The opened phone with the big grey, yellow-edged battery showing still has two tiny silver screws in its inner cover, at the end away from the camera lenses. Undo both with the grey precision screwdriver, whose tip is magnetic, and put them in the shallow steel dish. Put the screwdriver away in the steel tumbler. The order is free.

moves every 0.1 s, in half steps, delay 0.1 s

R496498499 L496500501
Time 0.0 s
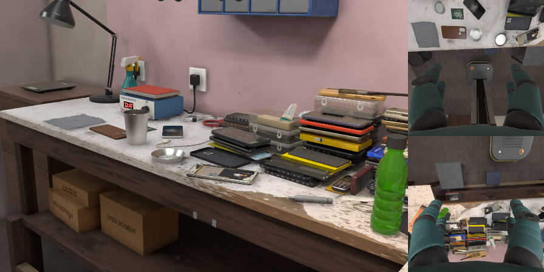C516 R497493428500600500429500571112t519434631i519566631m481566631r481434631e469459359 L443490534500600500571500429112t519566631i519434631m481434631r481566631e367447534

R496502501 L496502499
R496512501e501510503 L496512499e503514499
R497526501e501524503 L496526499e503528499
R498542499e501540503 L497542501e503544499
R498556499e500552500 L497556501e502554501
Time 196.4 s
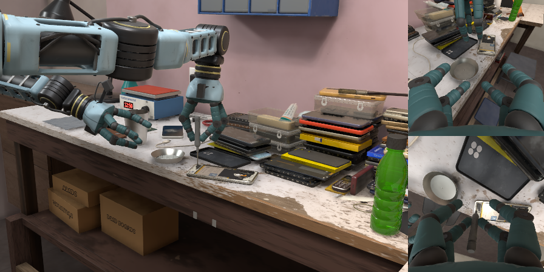C516 R499571502491599491597507478044t519470631i519530631m481510629r481486631e468516439 L461573507589542484483500402086t519552631i519449631m481482631r481518631e341539543

R487502500500438500500
R487502500500438500500
R488502498502438501500
R488502498502438501500
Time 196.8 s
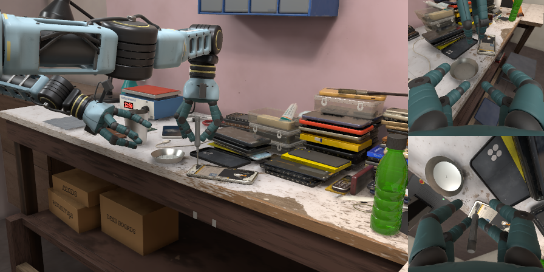C516 R497571502494599488599507510044t519470631i519530631m481510629r481486631e468516439 L461573507589542484483500402086t519552631i519449631m481482631r481518631e341539543

R489502496502438501500
R489502496500438500500
R489502494500436500500
R488502493500436500500
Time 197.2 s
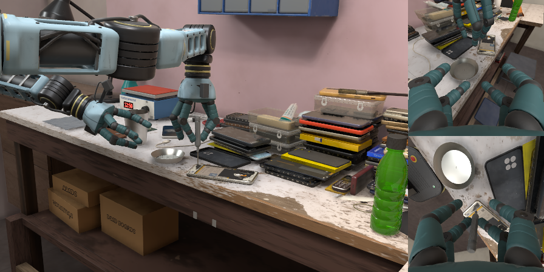C516 R496571502498599488590507542044t519470631i519530631m481510629r481486631e469516437 L461573507589542484483500402086t519552631i519449631m481482631r481518631e341539543

R488502491500434500500
R488502491502432501500
R491502490502430501500
R491502490502428501500
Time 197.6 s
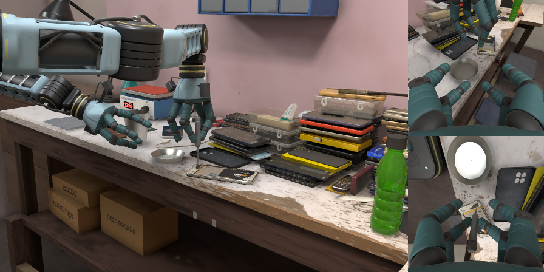C516 R494571501503599488570506571044t519470631i519530631m481510629r481486631e471516434 L461573507589542484482500402086t519552631i519449631m481482631r481518631e341539543

R491502488500426500500
R491502488500428500500
R493502491500442500500
R496502494500462500500
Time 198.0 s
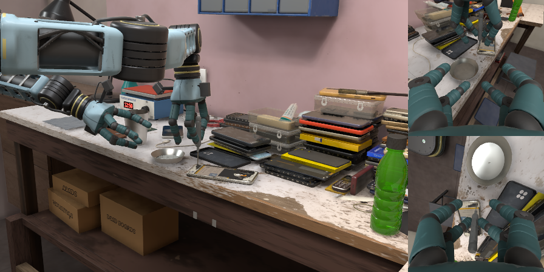C516 R493571500508599490538506592044t519470631i519530631m481510629r481486631e473516430 L461573507589542484482500402086t519552631i519449631m481482631r481518631e341539543

R498502495
hold
hold
hold
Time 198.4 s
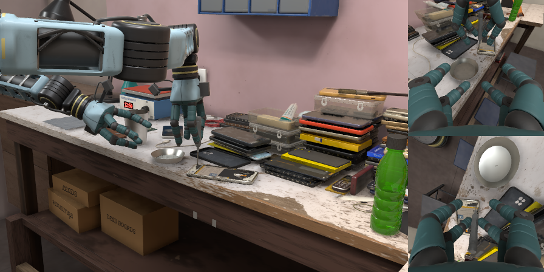C516 R493571499509599491527506596044t519470631i519530631m481510629r481486631e474516429 L461573507589542484483500402086t519552631i519449631m481482631r481518631e341539543

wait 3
R498496499
R498492499
R498488499
R498486499500504500500
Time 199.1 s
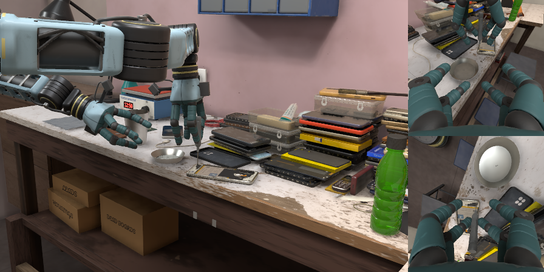C516 R493570499509599491527506596044t519470631i519530631m481510629r481486631e474516429 L461573507589542484483500402086t519552631i519449631m481482631r481518631e341539543

R500486500500522500500
R502490505500548500500
R507494509502586501500
R512496513502618501500
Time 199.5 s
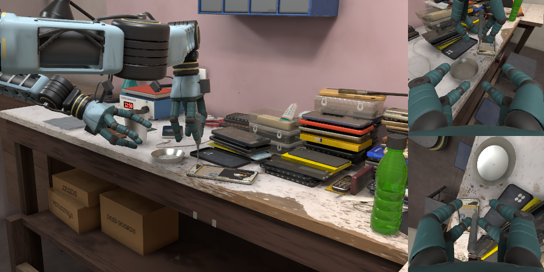C516 R493569500508599490536506593044t519470631i519530631m481510629r481486631e474515430 L461573507589542484483500402086t519552631i519449631m481482631r481518631e341539543

R517498512500640500500
R520500509500650500500
R521500506500652500500
R522500499500654500500
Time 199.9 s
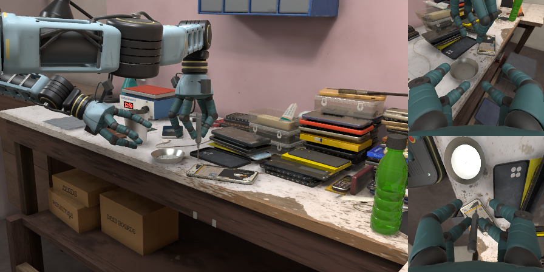C516 R495568501501599488580507559044t519470631i519530631m481510629r481486631e470515436 L461573507589542484483500402086t519552631i519449631m481482631r481518631e341539543

R522500493500654500500
R521500488500654500500
R519500483500654500500
R518500481500654500500
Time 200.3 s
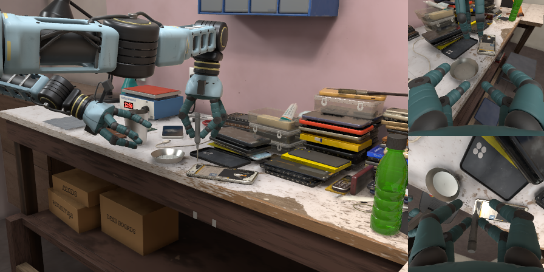C516 R499569502491599491598507481044t519470631i519530631m481510629r481486631e469515438 L461573507589542484483500402086t519552631i519449631m481482631r481518631e341539543

R513500477500652500500
R509500476500654500500
R501500473499654502500e530528430
R498500471499654502500e527524431
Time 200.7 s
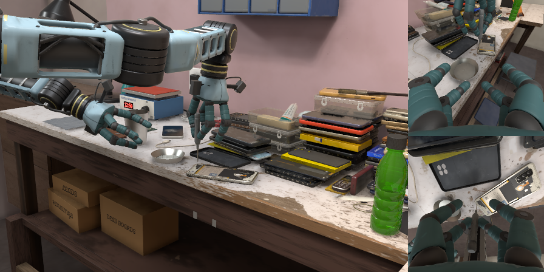C516 R501569499488599501552507415044t519470631i519530631m481510629r481486631e474517429 L461573507589542484482500402086t519552631i519449631m481482631r481518631e341539543

R492498474501654503500e523524432
R488498474501654503500
R482500479501654503500
R479500482499654502500
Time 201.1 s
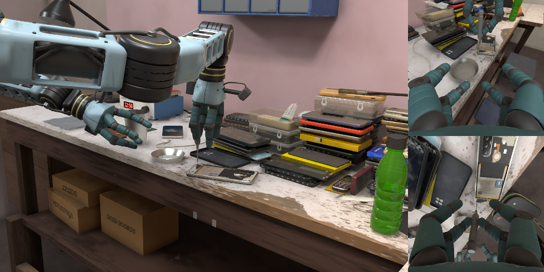C516 R501569495493599511463508407044t519470631i519530631m481510629r481486631e478521418 L461573507589542484482500402086t519552631i519449631m481482631r481518631e341538543

R475500487499656502500
R473500492499656502500
R474500497499656502500
R474500501499654502500
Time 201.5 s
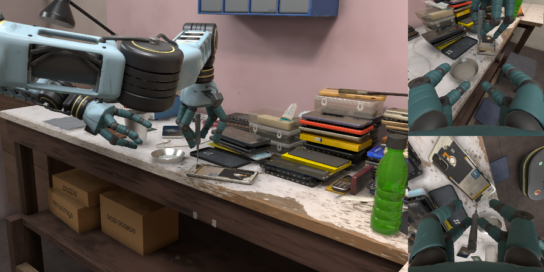C516 R498569493503599513407507465044t519470631i519530631m481510629r481486631e479523412 L461573507589542484482500402086t519552631i519449631m481482631r481518631e341538543

R474498508501654503500
R476498513500654500500
R479498516500654500500
R482500519500650500500
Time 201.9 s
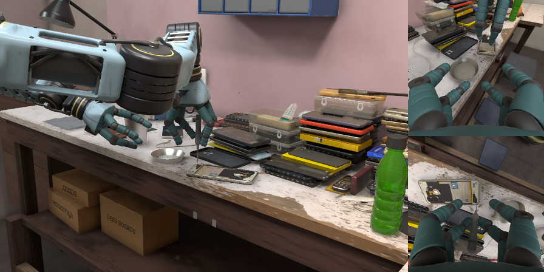C516 R495569493510599508407506536044t519470631i519530631m481510629r481486631e478524414 L461573507589542484483500402086t519552631i519449631m481482631r481518631e341538543

R487500519500632500500
R492500516500606500500
R495500509500568500500
hold
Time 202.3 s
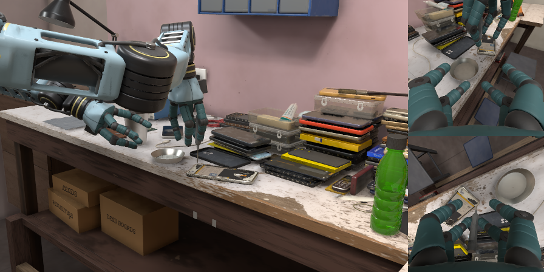C516 R493569496512599498465507593044t519470631i519530631m481510629r481486631e475525422 L461573507589542484483500402086t519552631i519449631m481482631r481518631e341538543

R498500499
hold
hold
hold
